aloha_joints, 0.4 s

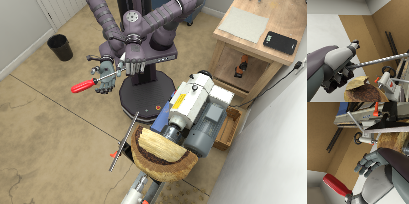R joints 48 -13 60 136 29 -48 159, 567 -291 1354, 71 -26 66, 69 2 -73, 57, tips 15 6 140, 21 78 141, 4 79 141, -13 79 136, -28 81 121. L joints -7 32 53 96 -113 57 102, 642 -156 1396, 60 -27 -75, -79 -3 -62, 0, tips 59 -114 86, 22 -40 57, 5 -38 54, -12 -35 47, -28 -40 53. Torso joints 574. Camera 1102 -147 2053, -47 9 -88, 24 97 -3
[-0.118, 0.567, 0.928, 1.675, -1.977, 1.002, 1.772, 0.00, 0.059, -0.114, 0.086, 0.022, -0.040, 0.057, 0.005, -0.038, 0.054, -0.012, -0.035, 0.047, -0.028, -0.040, 0.053, 0.838, -0.221, 1.046, 2.367, 0.508, -0.841, 2.779, 0.50, 0.015, 0.006, 0.140, 0.021, 0.078, 0.141, 0.004, 0.079, 0.141, -0.013, 0.079, 0.136, -0.028, 0.081, 0.121, 0.574]

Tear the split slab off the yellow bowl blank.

[-0.066, 0.543, 0.893, 1.782, -2.034, 1.067, 1.945, 0.00, 0.059, -0.114, 0.086, 0.023, -0.042, 0.056, 0.005, -0.040, 0.053, -0.012, -0.038, 0.046, -0.029, -0.040, 0.053, 0.857, -0.202, 1.053, 2.354, 0.463, -0.857, 2.698, 0.41, 0.015, 0.011, 0.140, 0.021, 0.073, 0.141, 0.004, 0.073, 0.141, -0.013, 0.073, 0.136, -0.028, 0.076, 0.121, 0.574]
